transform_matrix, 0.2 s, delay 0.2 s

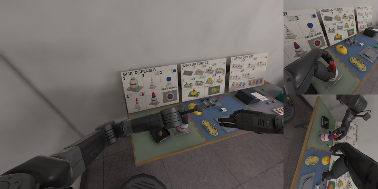R 412 -336 187, 54 -15 -83, 11 99 -11, 80, tips 15 -1 124, 24 94 125, 7 94 125, -10 40 66, -21 39 59. L 454 -152 121, 8 -58 -81, -99 -15 0, 32, tips 14 -23 124, 24 -69 125, 5 -71 125, -10 -41 57, -22 -41 52. Base. Camera 107 16 581, 72 17 -67, 22 -98 -2
right matrix: -0.835 0.112 0.539 0.412 0.032 0.987 -0.155 -0.336 -0.549 -0.112 -0.828 0.187; gripper: 0.080; thumb: 0.015 -0.001 0.124; index: 0.024 0.094 0.125; middle: 0.007 0.094 0.125; ring: -0.010 0.040 0.066; little: -0.021 0.039 0.059
left matrix: 0.120 -0.989 0.085 0.454 -0.803 -0.147 -0.577 -0.152 0.584 0.001 -0.812 0.121; gripper: 0.032; thumb: 0.014 -0.023 0.124; index: 0.024 -0.069 0.125; middle: 0.005 -0.071 0.125; ring: -0.010 -0.041 0.057; little: -0.022 -0.041 0.052
base: 0.000 0.000 0.000

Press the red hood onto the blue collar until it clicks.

right matrix: -0.835 0.112 0.539 0.412 0.033 0.987 -0.155 -0.336 -0.549 -0.112 -0.828 0.187; middle: 0.007 0.095 0.125; ring: -0.010 0.040 0.065; little: -0.021 0.040 0.059
left matrix: 0.120 -0.989 0.084 0.453 -0.803 -0.146 -0.577 -0.147 0.583 0.001 -0.812 0.123; gripper: 0.047; thumb: 0.015 -0.013 0.124; index: 0.024 -0.080 0.125; middle: 0.006 -0.080 0.125; ring: -0.010 -0.041 0.063; little: -0.021 -0.039 0.058
